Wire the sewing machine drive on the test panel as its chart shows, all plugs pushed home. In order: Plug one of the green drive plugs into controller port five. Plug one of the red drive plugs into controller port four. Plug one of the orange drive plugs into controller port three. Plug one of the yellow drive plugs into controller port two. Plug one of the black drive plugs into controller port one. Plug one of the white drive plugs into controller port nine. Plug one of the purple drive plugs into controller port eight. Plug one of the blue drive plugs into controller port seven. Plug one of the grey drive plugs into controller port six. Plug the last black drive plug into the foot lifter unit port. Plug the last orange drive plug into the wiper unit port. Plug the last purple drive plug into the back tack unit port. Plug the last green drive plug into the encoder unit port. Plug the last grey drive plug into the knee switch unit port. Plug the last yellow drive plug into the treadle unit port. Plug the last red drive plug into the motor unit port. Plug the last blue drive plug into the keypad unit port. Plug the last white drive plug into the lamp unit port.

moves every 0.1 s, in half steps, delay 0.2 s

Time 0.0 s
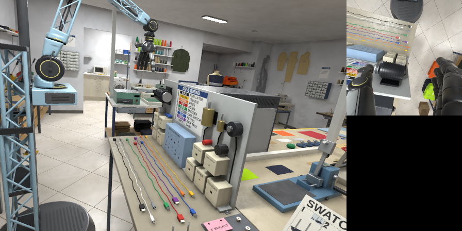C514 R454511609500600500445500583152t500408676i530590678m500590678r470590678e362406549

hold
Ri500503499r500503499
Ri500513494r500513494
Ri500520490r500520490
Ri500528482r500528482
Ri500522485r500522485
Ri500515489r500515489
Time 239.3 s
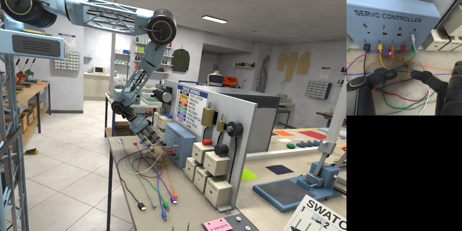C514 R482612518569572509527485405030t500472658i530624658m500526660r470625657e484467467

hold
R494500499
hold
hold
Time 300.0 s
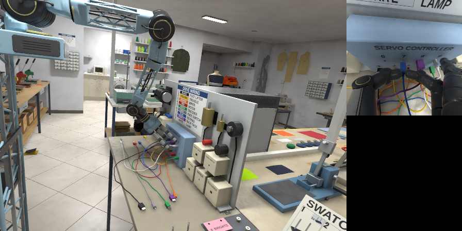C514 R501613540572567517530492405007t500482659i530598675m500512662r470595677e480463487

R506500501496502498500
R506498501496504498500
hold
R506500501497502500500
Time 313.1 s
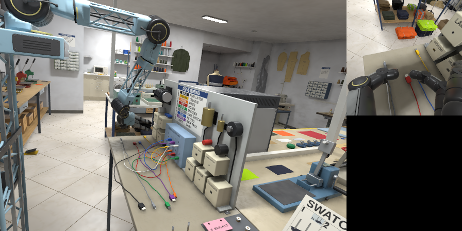C514 R435616582506567574599485505024t500476658i530622660m500522660r470625657e473464509

R452568533504468502500
R464558525503476500500
R475540517501484502500
R485522510501490502500
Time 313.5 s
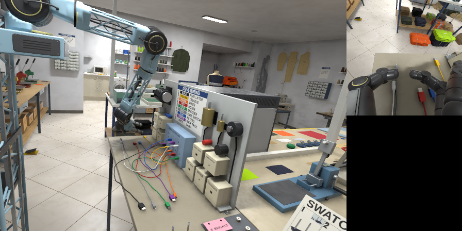C514 R424628590486564575594485530024t500476658i530622660m500522660r470625657e471478511

R493510505
hold
hold
R500512503
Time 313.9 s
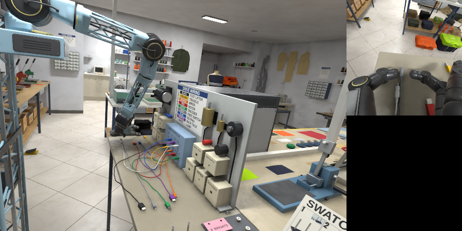C514 R420634592480564575592485538024t500476658i530622660m500522660r470625657e470484511

R499526506
R496538505
R496540505
R497536502
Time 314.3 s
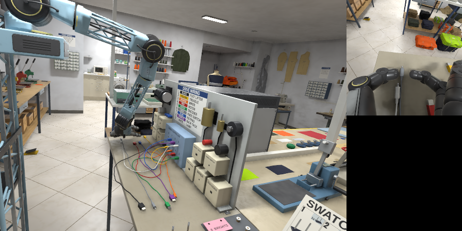C514 R420636593480564575592485538024t500476658i530622660m500522660r470625657e470487512

R498526501
R499514498
hold
hold
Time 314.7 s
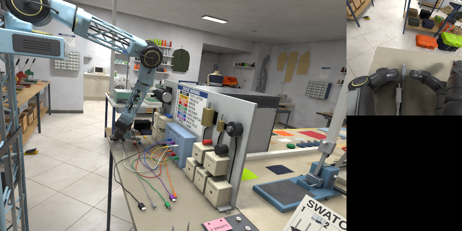C514 R419643594479563575592486537024t500476658i530622660m500522660r470625657e468494512

Rt500503500i500503497m500496500
R503502498t500505500m500495500
Rm500495500
Rt500504500m500495500
Rt500503500m500495500
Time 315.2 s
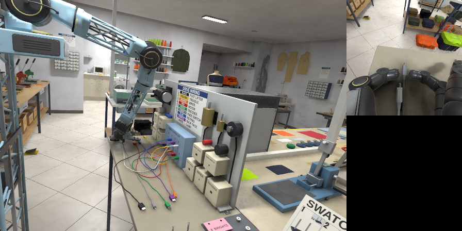C514 R419644593480564574592486537019t500477658i530621660m500520660r470625657e468494512

Rt500503500m500495500
R501500502t500503500m500495500
Rt500504500m500495500
Rt500504500m500499500
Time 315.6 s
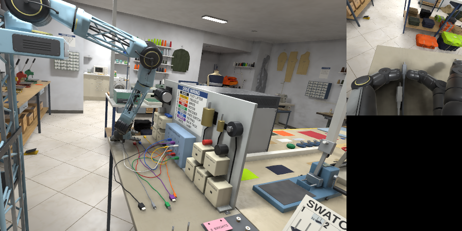C514 R419644593480564574592486537010t500481658i530621660m500514660r470625657e468494511

Rt500500499m500499499
R500494500t500506496i500502498m500488493r500496503
R500484500t500512492i500498501m500478485r500493506
R500472500t500517489i500494504m500472480r500493506
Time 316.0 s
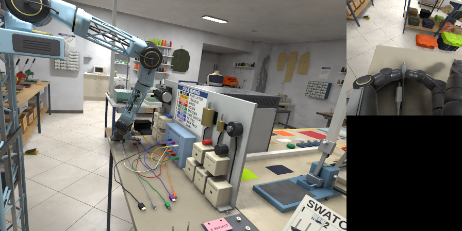C514 R419644593480564574592485537006t500484658i530621660m500512661r470625657e468494511

R498466501t500514491i500492506m500476484r500492506
R497462500t500512493i500492506m500480488r500492506
R500464500t500509495i500495503m500485492r500492506
R500470500i500499501r500492505e503470508
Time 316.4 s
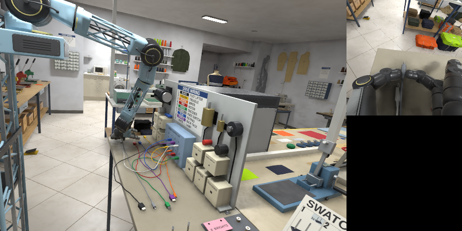C514 R419640593480564575592485537005t500483658i530611668m500511660r470618663e469490512

R500480500r500492505
R500490500i500498501r500492505
R500496500i500499500r500492505
Rr500492504
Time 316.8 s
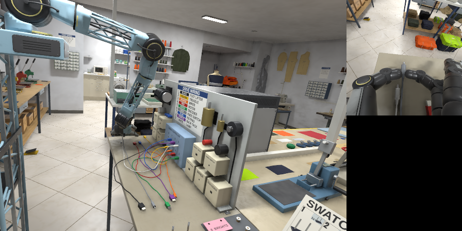C514 R419634593480564574592485537005t500483658i530607671m500511661r470607670e470484513

Ri500498501r500495503
Ri500495503r500497501
R502496499500504500500r500497501
R506488498500508500500
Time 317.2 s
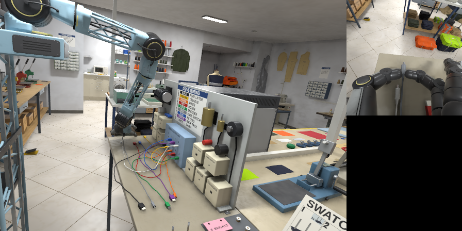C514 R419633593480564574592485537005t500483658i530605671m500511661r470599675e470483513

R512480496500516497500r500497501
R515470494501524494500
R517464493500532493500t500510494m500484490
R521458492500536493500t500512493m500481488
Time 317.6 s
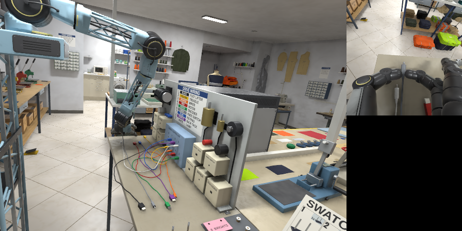C514 R421631593484564576593485532005t500483658i530600674m500511661r470596676e470481513

R524454493500538493500t500514491m500479485
R526452492500540493500t500515490m500476483
R524452493499540491500t500517489m500474481
R524454493499540491500t500519487m500471478
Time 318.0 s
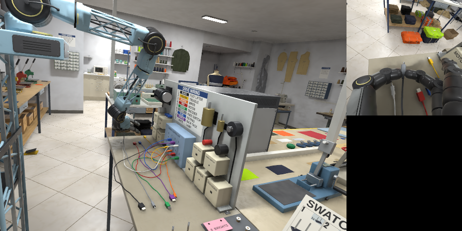C514 R425623592505564577598481510005t500483658i530600675m500511661r470595676e469476516

R526456492499540491500
R530460487497540492500t500520487
R533464482497540492500
R539470475497540492500
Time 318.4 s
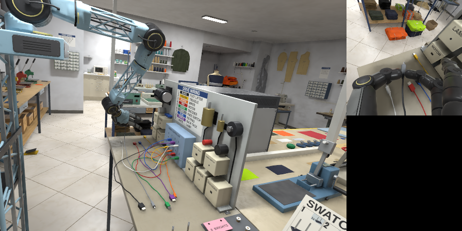C514 R431614590528564572596476484005t500483659i530600675m500511661r470595676e468471519

R546478468497540492500
R553486461495540493500e500504497
R558492454495542493500
R562496452495540493500
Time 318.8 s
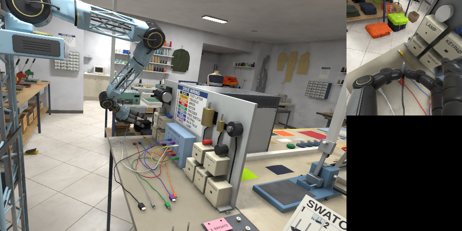C514 R439607585549563560587472459005t500483659i530600675m500511661r470595676e468469519

R562498449495540493500
R564498448494540495500
R564498448494542495500
R565500450494540495500
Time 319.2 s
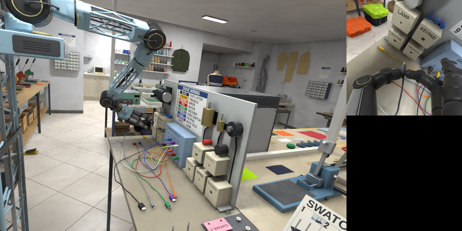C514 R451606575565563543572467439005t500483659i530600675m500511661r470595676e470471516

R565500450492540496500
R567500449493540497500
R568502450493538497500
R572508450493532497500
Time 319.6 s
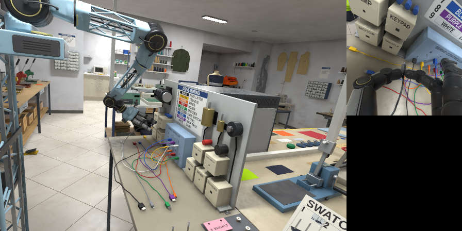C514 R465606564576562520552462423005t500483659i530600675m500511661r470595676e472472511

R574516456496520498500
R571524465500506500500t500518488m500472480
R565530474500494500500t500519487m500471479e514508461
R561530482503486500500m500470478e514502461
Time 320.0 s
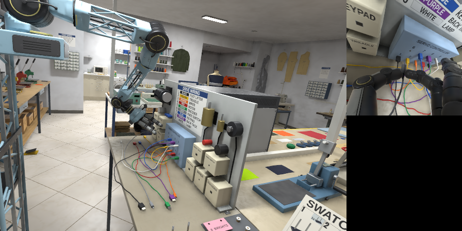C514 R479608554579561501534459415005t500483659i530600675m500511661r470595676e475473504

R548526489503486500500e509504472
R539514500
R522506504
R511500505
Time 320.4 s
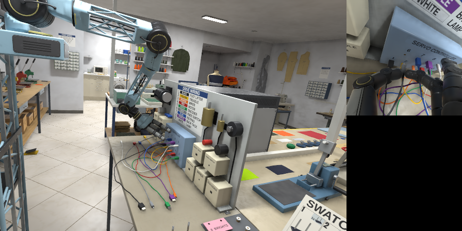C514 R492613550579561507539460417005t500483659i530600675m500511661r470595676e477474498

Rt500517489i500499500m500474482r500498501
R500498500t500513491i500497501m500479486r500494502
Rt500510494i500497501m500484491r500495502
Ri500497501r500498501
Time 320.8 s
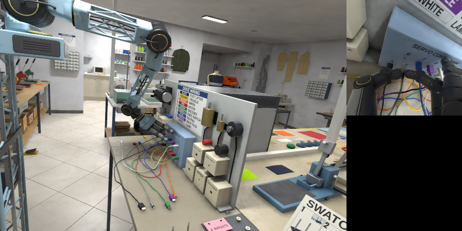C514 R495614551578561508540460418005t500483659i530600675m500511661r470594676e477474497

R500500503500502500500i500497501r500502499
R500500503500506500500
R501500504500510500500i500498500r500503499
R502500503500510500500
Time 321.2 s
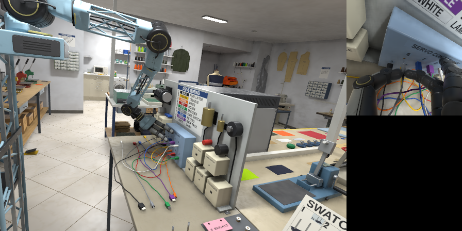C514 R495614551578561508539460417005t500483659i530596676m500511661r470591678e477473497

R502498503500510500500
R502498503500510500500
R502498506500510500500
R502500506500510500500
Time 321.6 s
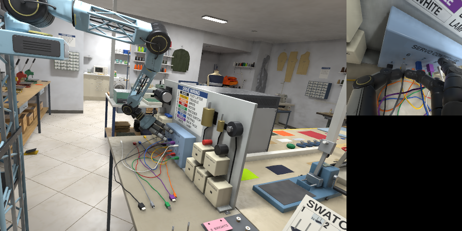C514 R495614552579562502534460415005t500483659i530593676m500511661r470594677e477475498

R501500504500510500500
R501500504500510500500
R501498504500510500500
R501498504500508500500
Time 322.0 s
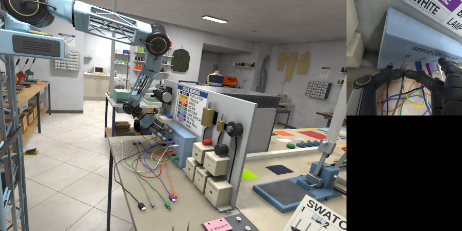C514 R495614553579562497528460413005t500483659i530594676m500511661r470594677e476476499

R505500504500506500500
R508500504
R511500505500502500500
R508498504
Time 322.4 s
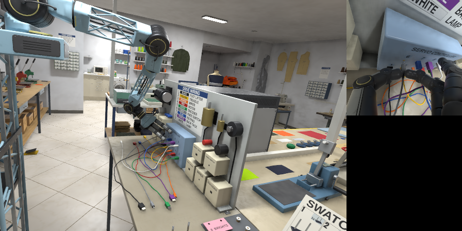C514 R496614554578562492523460411005t500483659i530594676m500511661r470594677e476477500

hold
R504498502t500512493i500501500m500481488r500501499
Rt500514491m500479485
Rt500515490m500476483
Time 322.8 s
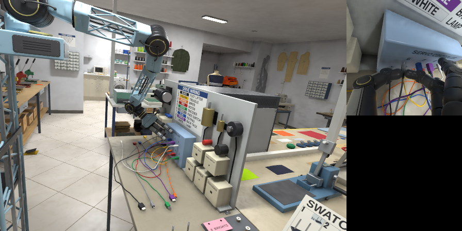C514 R497614554578562492522460411005t500483659i530594676m500511661r470594677e476477501

R503500500t500517489m500474481
R503500498t500520487m500470478
R505500497
R507498495
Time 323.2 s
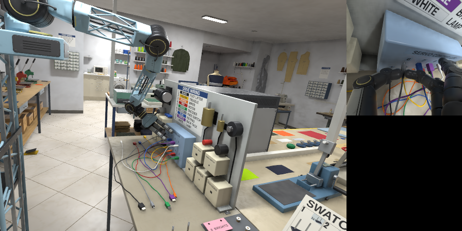C514 R497614554578562492522460411005t500483659i530595676m500511661r470595676e476477501

R507498493m500470477
R510498493
R511496495
R510496498
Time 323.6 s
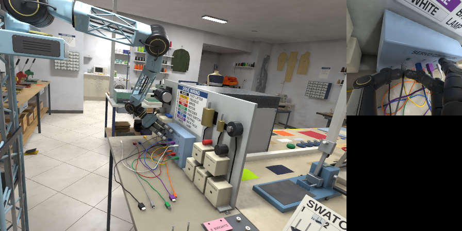C514 R497614554578562492522460411005t500483659i530595676m500511662r470595676e476477500

R510500498
R512502499
R512504499
R509502499
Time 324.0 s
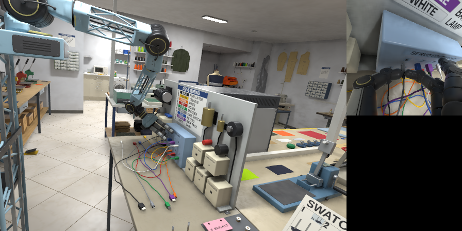C514 R498613554578562492523460411005t500483659i530595676m500511662r470595676e476476500

R508500497
R506498498
hold
hold
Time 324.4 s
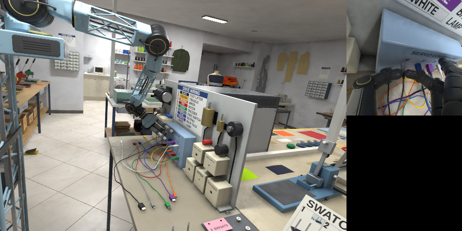C514 R498614554578562492522460411004t500483659i530595676m500511662r470595676e476477500

hold
Rt500510494m500483490
Rt500500501m500499500
Rt500499500m500501500
hold
Rt500499499m500502500
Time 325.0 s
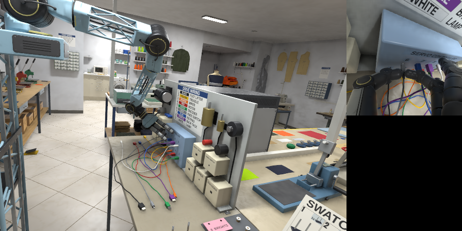C514 R498614553578562492522460411005t500483659i530595676m500511662r470595676e476477500

R499500498t500498500i500502499m500502500r500502499
Rt500495500i500504498m500506500r500504498
Rt500493499i500515492m500509499r500516491
Ri500520488m500507499r500520489
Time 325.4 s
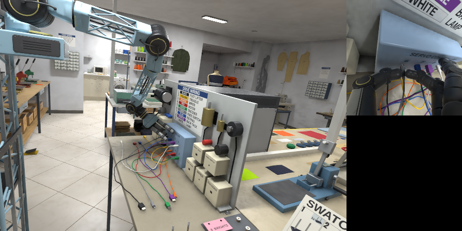C514 R499614553578562492522460411007t500482659i530595676m500512662r470595676e476477500

Rt500498499i500520488m500504499r500517490
Rt500501500i500516489m500501499r500512492
Ri500510492r500510492
Ri500505495r500508493
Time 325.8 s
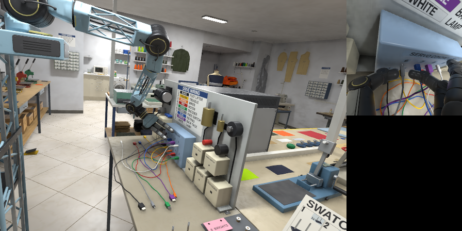C514 R499614553578562492522460411021t500476658i530613666m500520661r470613666e476477500

Ri500503497r500506495
hold
hold
hold
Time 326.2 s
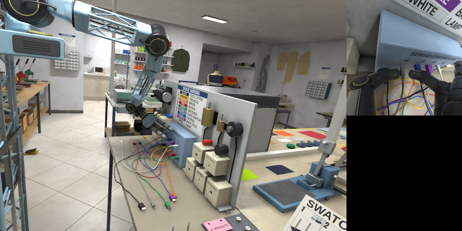C514 R499614553578562492522460411019t500478658i530623658m500520660r470623658e476477500

R497500500500502503500
R496502498499502506500
R496502498500504507500
R496502498500502507500
R496502498499502506500
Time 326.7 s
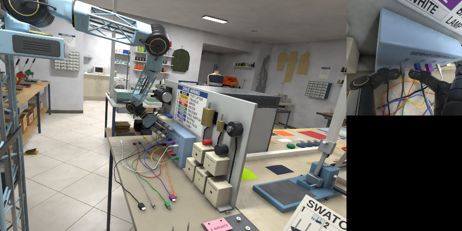C514 R498614553577563491522460411019t500478658i530624657m500520660r470625657e476476499

R498502497499504506500
R498502497499504506500
R498502497500504507500
R495502496500502507500
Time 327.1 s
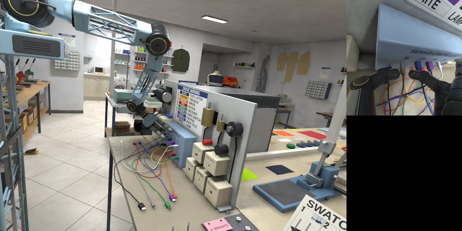C514 R497614553574566489521461410019t500478658i530624657m500520660r470625657e477476498

R496502498500502507500
R497502500499502506500
R497502500499504506500
R496502498499504506500
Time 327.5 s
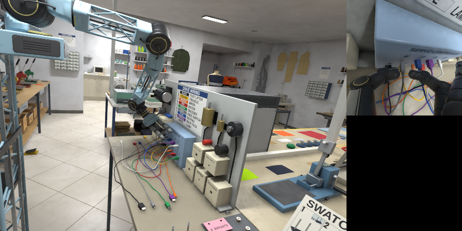C514 R497615552571570487522462410019t500478658i530624657m500520660r470625657e477475497

R496502498500502507500
R498502497500502507500
R498502497499502506500
hold
